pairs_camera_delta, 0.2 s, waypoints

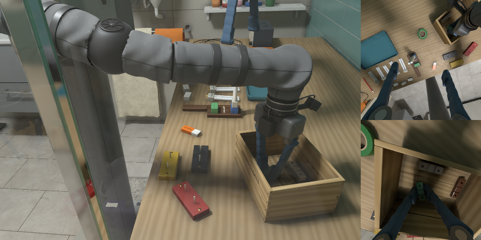R 208 118 665, 0 86 50, 55 42 -72, 17. L 158 -226 728, 5 85 53, -64 43 -64, 124. Camera 1273, -5 -85 -53

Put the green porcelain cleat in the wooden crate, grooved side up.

R: position x=+0 y=+1 z=+0 grip=+13 | L: position x=+0 y=+0 z=+0
